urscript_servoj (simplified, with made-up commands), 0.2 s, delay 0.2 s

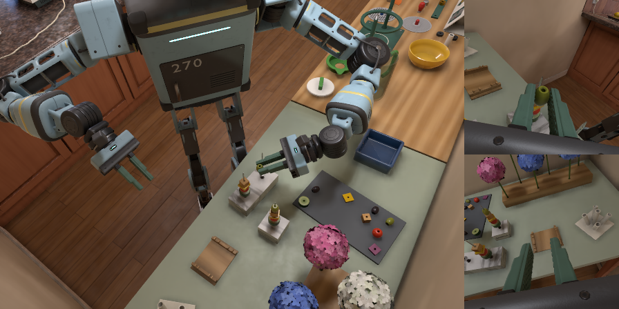R joints 52 77 -36 138 -120 47 28, 449 -242 291, 67 46 -58, 57 -82 0, 24. L joints 75 48 -78 98 142 -47 93, 439 71 187, -12 -95 -30, -99 13 0, 18. Torso joints 475. Base. Camera 941 -108 972, -59 11 -80, 28 96 -7
right: servoj([0.9025, 1.3366, -0.6207, 2.4053, -2.1001, 0.8253, 0.4910])
right: rq_move(200)
left: servoj([1.3069, 0.8320, -1.3620, 1.7020, 2.4776, -0.8242, 1.6304])
left: rq_move(214)
set_torso([0.475])
set_base([0.000, 0.000, 0.0000])

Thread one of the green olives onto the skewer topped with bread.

right: servoj([0.9025, 1.3355, -0.6211, 2.4052, -2.1010, 0.8263, 0.4913])
left: servoj([1.3761, 0.7874, -1.4212, 1.7489, 2.4404, -0.7376, 1.7188])
left: rq_move(219)
set_base([0.000, 0.000, 0.0001])
